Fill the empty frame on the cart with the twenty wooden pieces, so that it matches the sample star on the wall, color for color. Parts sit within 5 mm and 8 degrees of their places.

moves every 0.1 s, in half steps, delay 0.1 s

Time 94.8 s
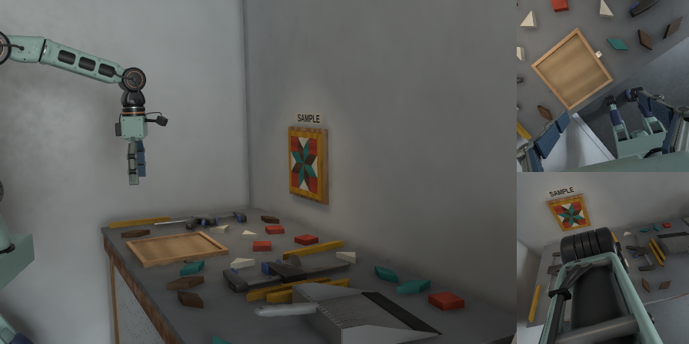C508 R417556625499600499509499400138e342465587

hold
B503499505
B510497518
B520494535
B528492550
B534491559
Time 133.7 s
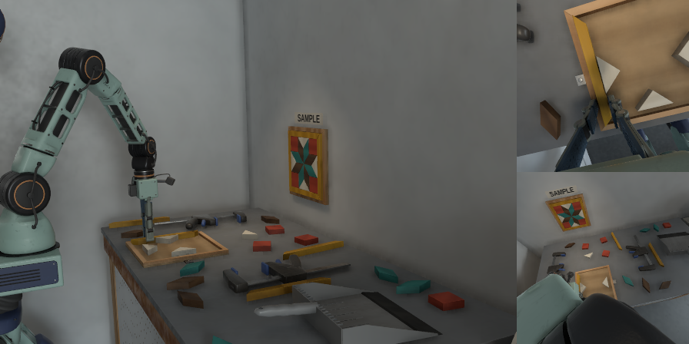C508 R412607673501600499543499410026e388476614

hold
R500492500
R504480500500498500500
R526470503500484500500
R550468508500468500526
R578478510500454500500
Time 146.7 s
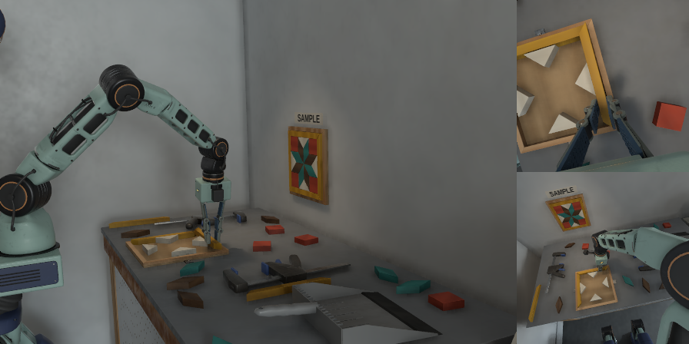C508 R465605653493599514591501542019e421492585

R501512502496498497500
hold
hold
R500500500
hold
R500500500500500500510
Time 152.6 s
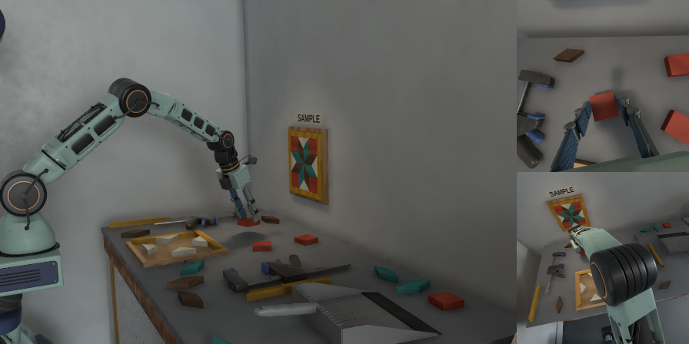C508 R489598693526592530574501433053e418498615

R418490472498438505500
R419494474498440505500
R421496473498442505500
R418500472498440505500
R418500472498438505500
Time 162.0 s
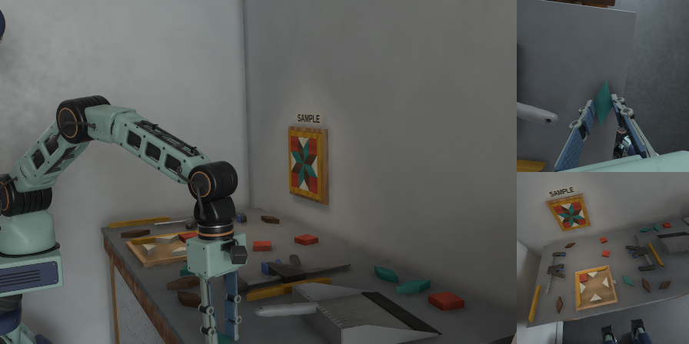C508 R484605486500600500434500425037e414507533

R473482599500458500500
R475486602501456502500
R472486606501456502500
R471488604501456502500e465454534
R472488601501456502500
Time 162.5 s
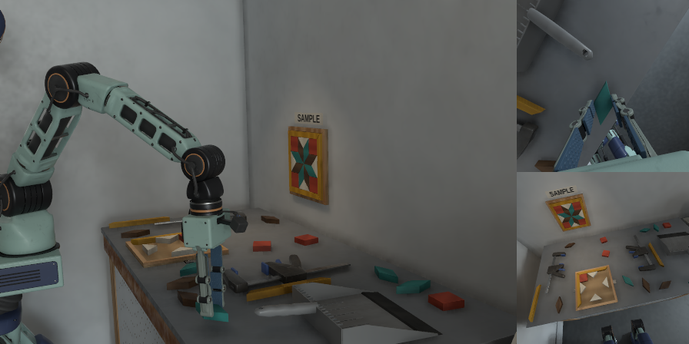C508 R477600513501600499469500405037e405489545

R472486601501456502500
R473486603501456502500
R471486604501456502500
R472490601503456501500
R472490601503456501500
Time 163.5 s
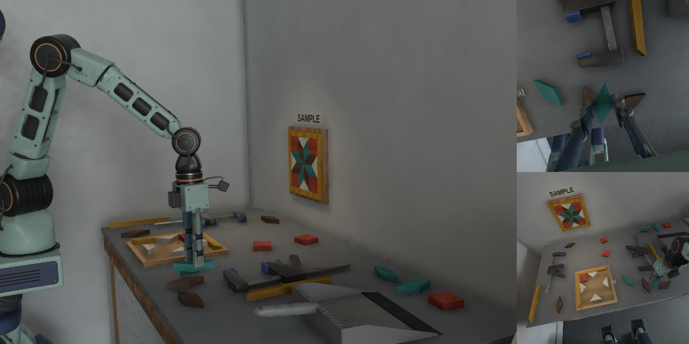C508 R461594570501600499552499414037e390472566

R471498604503454501500
R472500606503456501500
R473502603500458500500
R471504604500454500500
R469504605503454501500
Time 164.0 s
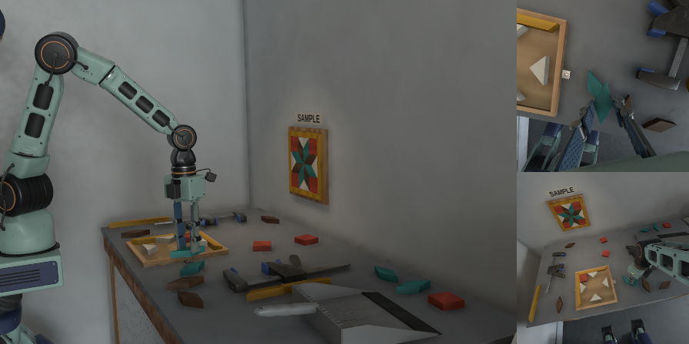C508 R453594598500600499582499443037e389471573

R471506604503456501500
R471506604500456500500
R471504604500456500500e531514519
R471504604502456499500
R471506604503456501500
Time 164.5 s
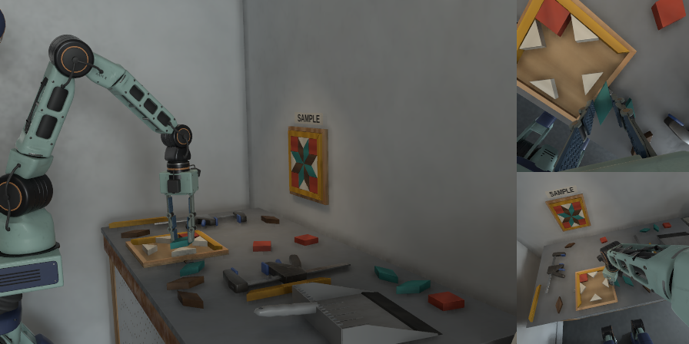C508 R445596630500600499599500488037e396474581

R471506604503456501500
R470506602502456499500
R470506602502456499500
R474508596502460499500
R479516574503468501500
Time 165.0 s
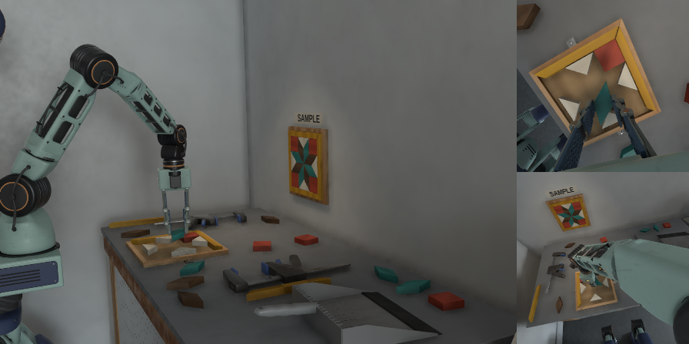C508 R438597655500600499597500526037e405479590

R485522549502478499500
R493514523502490499500
hold
R502500499
hold
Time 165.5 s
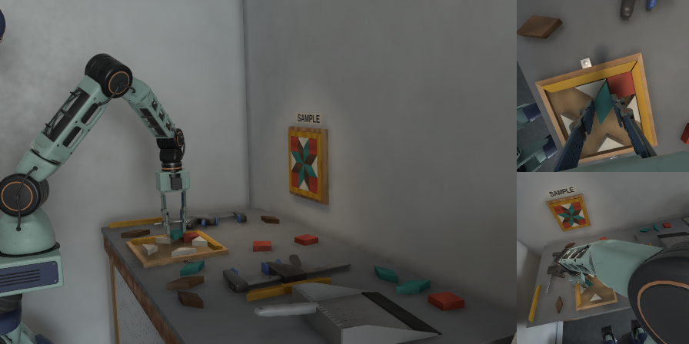C508 R434601667500600500590500543037e410484597

hold
hold
R501508502498500501500
R502518504496500500500
R501520506
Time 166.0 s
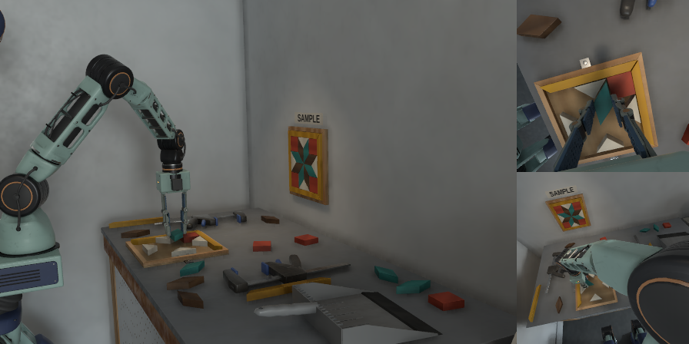C508 R435602668500600499591501542037e411484598

R500516509500500500500
hold
R501502502
hold
hold
R500500500500500500510
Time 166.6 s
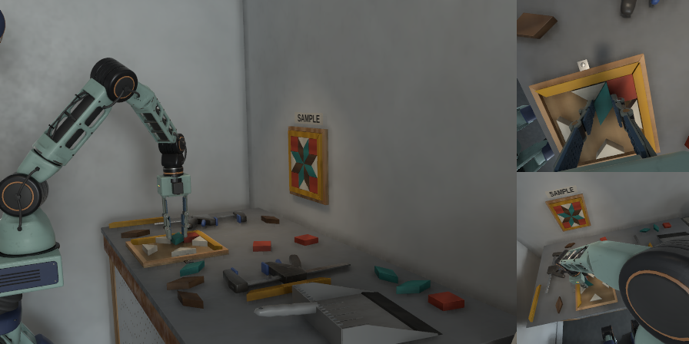C508 R435605669500600499591501542037e412486600

R500500500500500500507
hold
hold
hold
hold
R500490500
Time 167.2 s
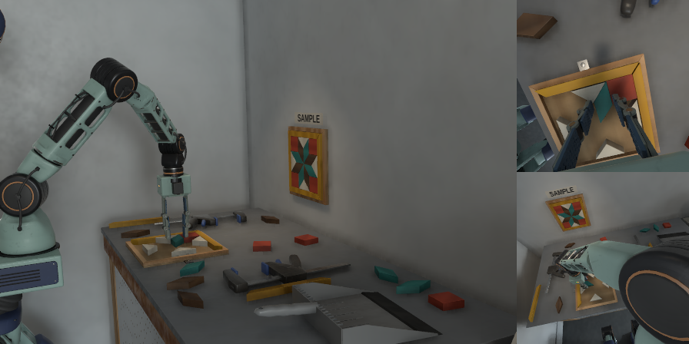C508 R435605669500600499591501542044e412486600

R495480504500498500500
R478476524500486500500e497498504
R459478545500470500500
R444482564500460500500
R433486575500452500488
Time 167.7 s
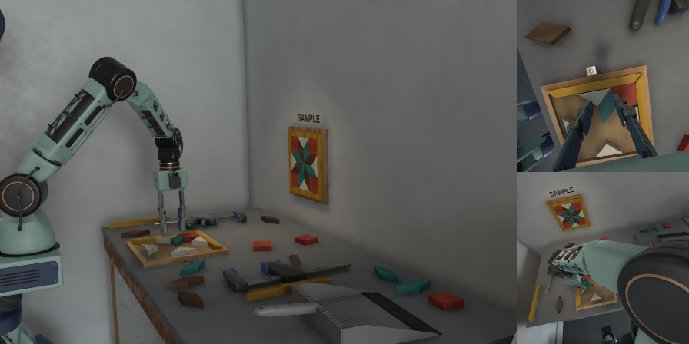C508 R430601674500600499585501552044e412486601

R431490579500452500500
R429492579500450500500
R432492576502452499500
R432494576503452501500e501530555
R431498579503450501500e500538562
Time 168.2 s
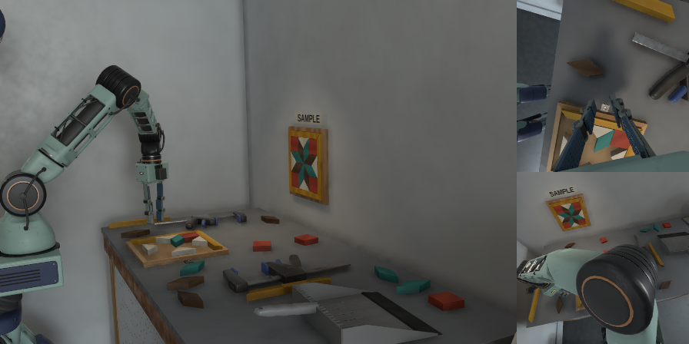C508 R412597695501600498553501585032e411491616

R431502579502450499500e491540566
R430506577502452499500
R432508576503452501500
R431510579501452502500
R434512577502452499500
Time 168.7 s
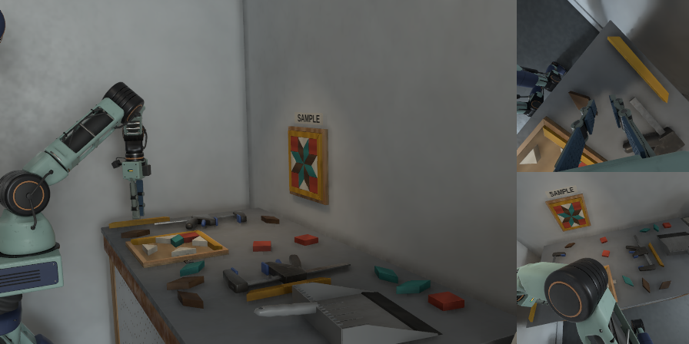C508 R393598717500600499507501600032e408503635

R433512575503452501500
R438512571503456501500
R456518552502468499500
R470524534502478499500
R486518518
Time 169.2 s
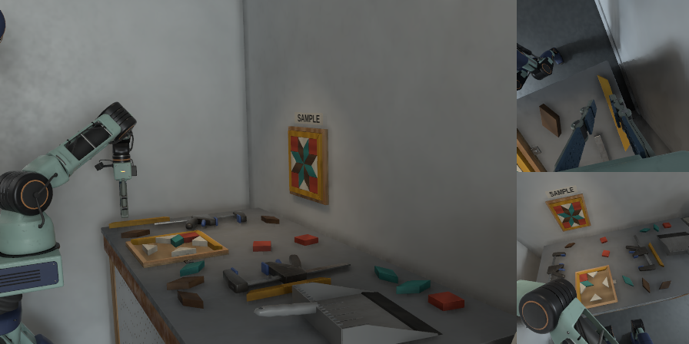C508 R376602736500600499467501594032e397516653

hold
hold
hold
hold
R503506501500498500500
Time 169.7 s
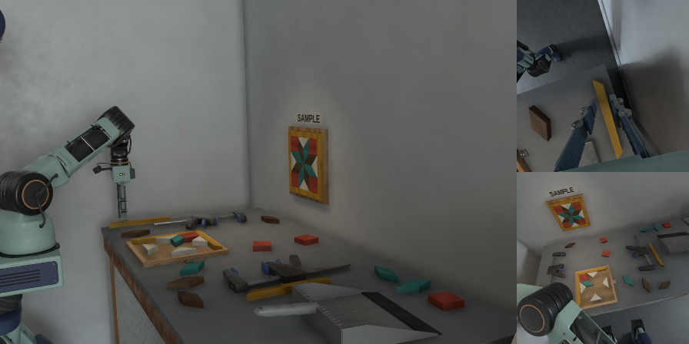C508 R374604738500600500463500593032e396518655

R507514501
R505518502
R502518499500500500477
R500512500e507510501
R500506500
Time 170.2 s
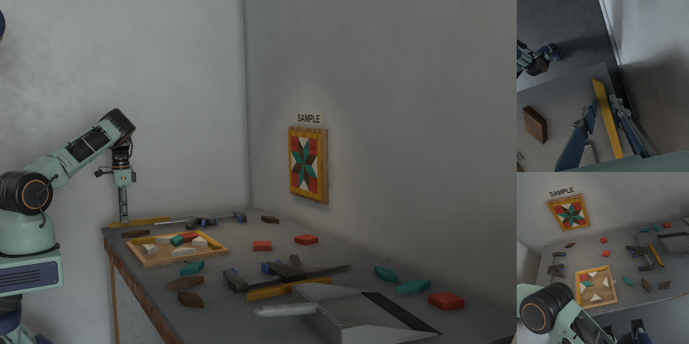C508 R375608738500600500462501592027e396520655

hold
hold
R500492500
R502480495500502500500
R507466477502512499500
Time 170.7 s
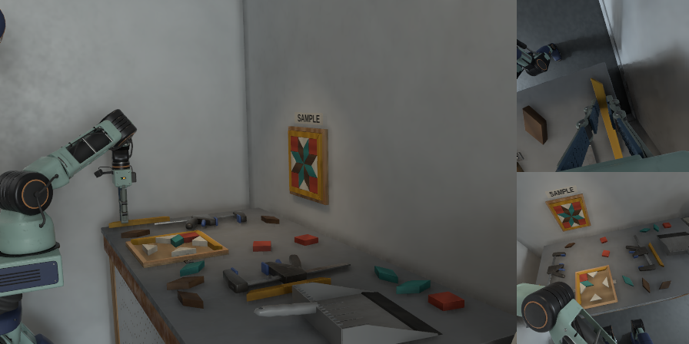C508 R375607738500600500462500593018e397520655

R516458455500524500500
R527462430500536500500
R534476416498546501500
R534488407498550501500
R534492407498550501500e524442423
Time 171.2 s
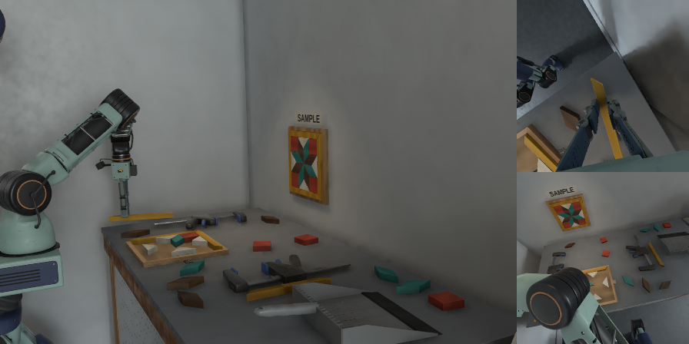C508 R383599719501600501498499600018e405502637

R534494407498550501500e516446424
R536494406498550501500e505446425
R536494406497550499500e497446427
R536496406497552499500e489448428
R536498406496552502500e481452430
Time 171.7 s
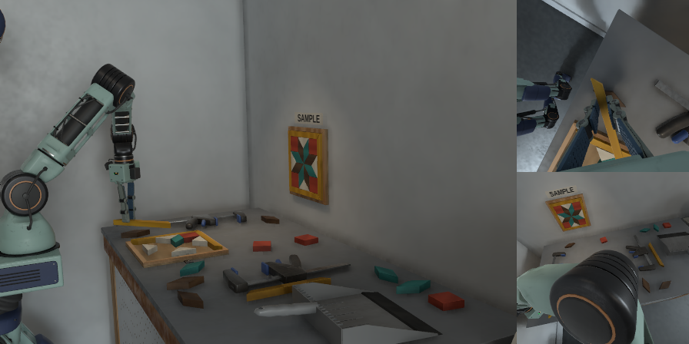C508 R391597695502600501540499592018e406489620

R536502406496550502500e475456432
R537502408497548499500e470458435
R535502409497548499500
R534504411497548499500
R531506419498542501500
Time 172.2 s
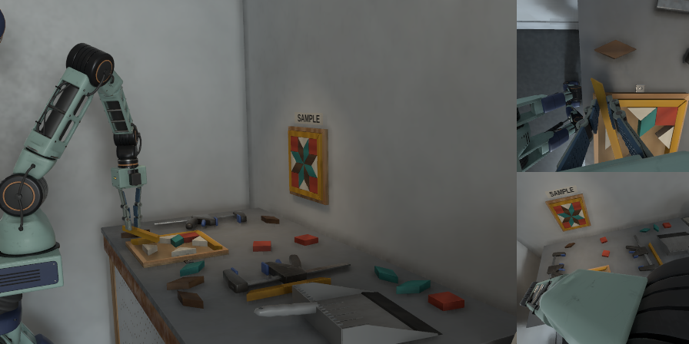C508 R401598669501600499579499562018e398477600

R522512439498532501500
R516520459497522499500
R509514481497510499500
hold
R500500500
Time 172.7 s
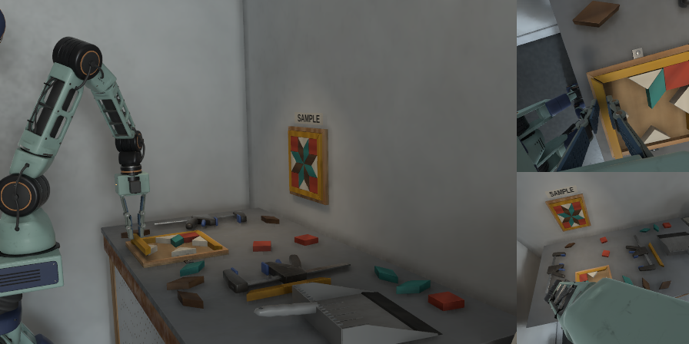C508 R405601657501600498590500543018e393473593

hold
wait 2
R502500499
R504504500499502498500
R504510500
R500514500
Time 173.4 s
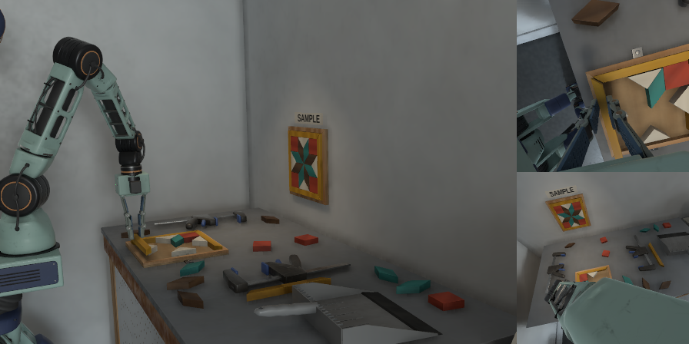C508 R406601657501600498591500542018e393473594

R502512499
R505506502
R503506501
R500508500
R498506501
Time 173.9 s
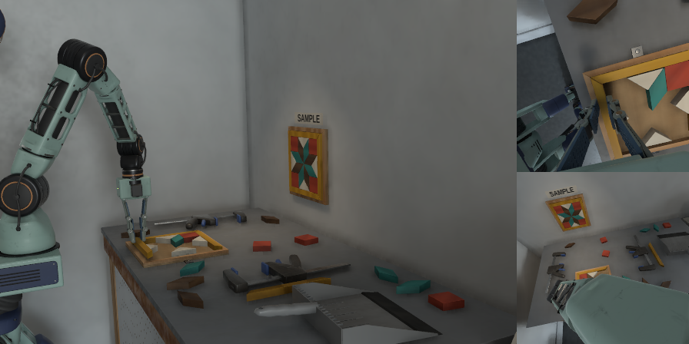C508 R407604657502600498591499542018e395474596

R496504502
R497508499501500502500
R499512498504500503500
hold
R500504500
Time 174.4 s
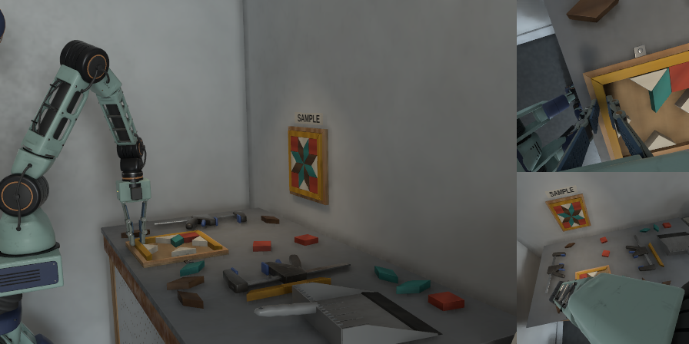C508 R406606657501600499591500542019e396475596

hold
hold
R500504500500500500510
R500504500500500500507
hold
hold
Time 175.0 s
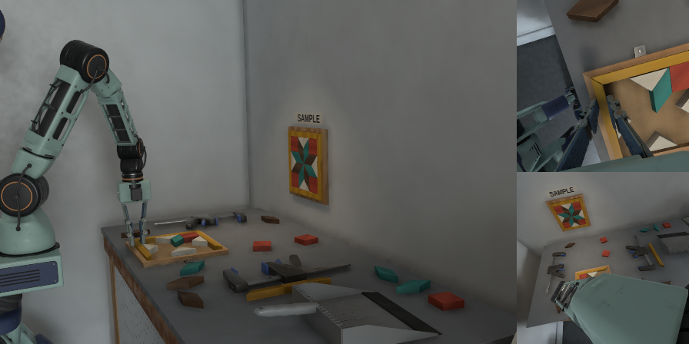C508 R406607657501600499591500542024e396475596

hold
hold
R500490500
R505480502500502500500
R532474503503510501500
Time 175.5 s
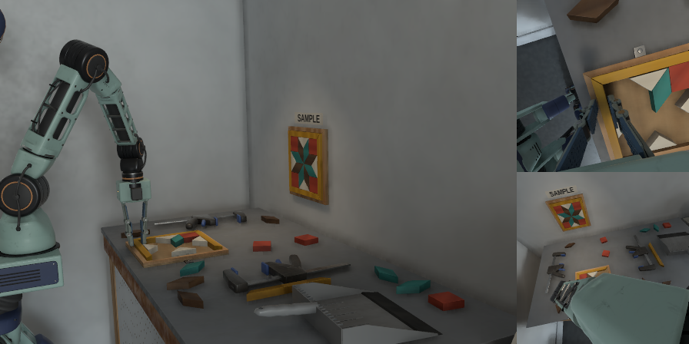C508 R406605657501600500591500542026e396474595

R563472504505518502540
R588478505508526503540
R603486507509532505540
R605490508510534502534e546524481
R607490507509532500500e543524482
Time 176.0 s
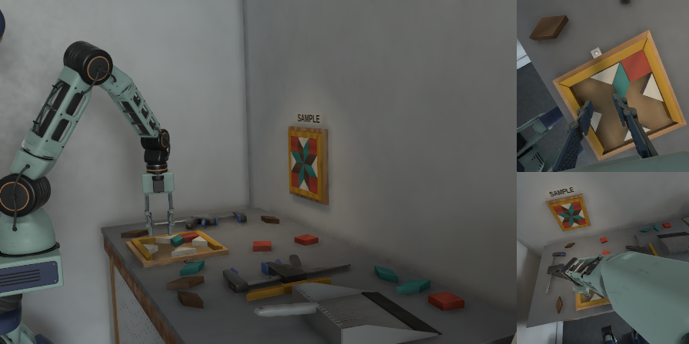C508 R427600658498600506598500520053e400476590

R605488507509532500500
R607488507511534499500
R609490507511534499500
R607492507510532498500
R608494509512532497500
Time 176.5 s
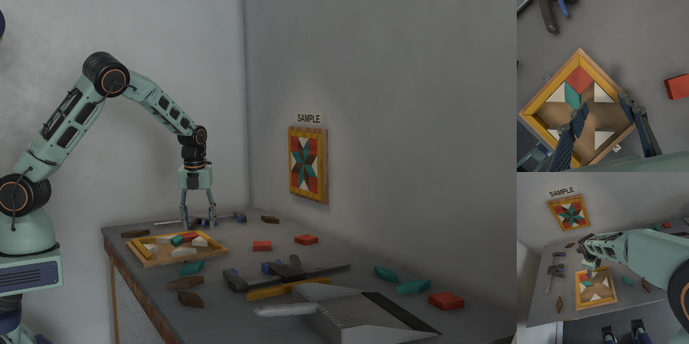C508 R457597660501599515599501489067e411483587

R607496507511534495500
R607498507511534495500
R608500509511532495500
R607504507509534496500
R607506507508534494500
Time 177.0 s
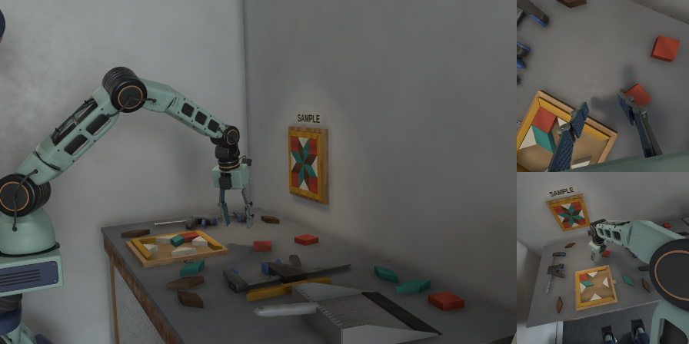C508 R487596662510597523591501458067e422493589

R605506508509532491500e534546517
R607506507509534491500
R607506507509534491500
R606506510509532491500
R605508508507532492500
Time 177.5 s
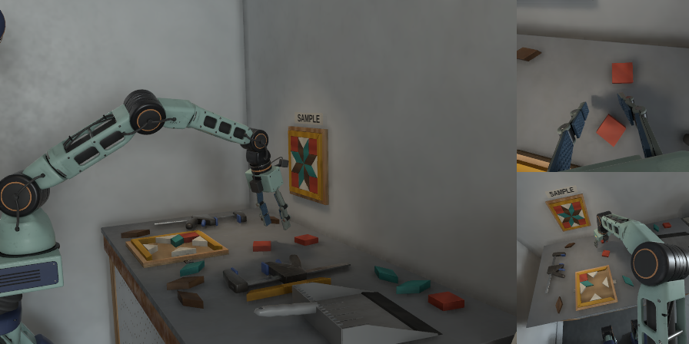C508 R520598664524594525571501430067e433511598

R600510506507532490500
R578518506505524491500
R551524505504516494500
R526516503502508495500
R508504503
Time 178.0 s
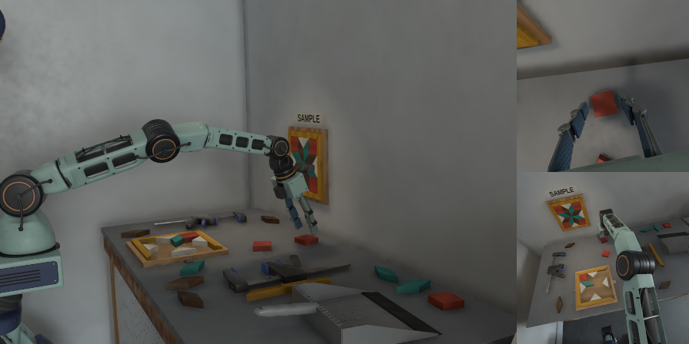C508 R537603665532592523557501418067e438527606

hold
hold
hold
hold
R499512503
R498524505500498500500
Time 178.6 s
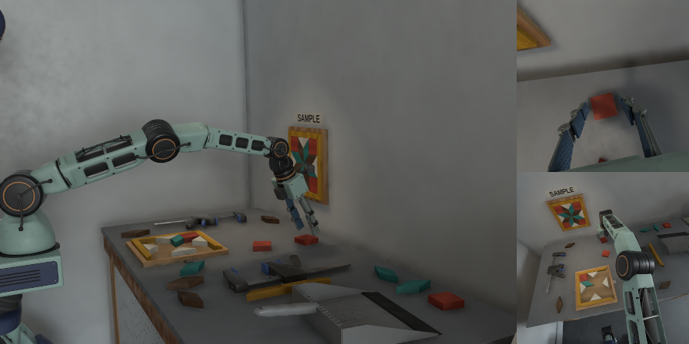C508 R538603666534591523557500418067e438527607

R497526504
R498518501
R500510500
R500506500500500500477
hold
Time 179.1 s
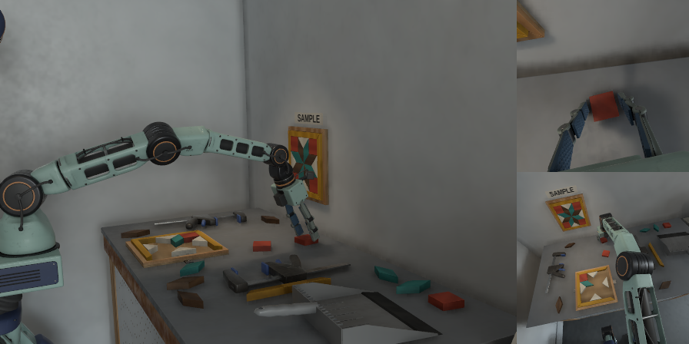C508 R537608666533591523557500418067e439529607

R500502500
hold
hold
hold
hold
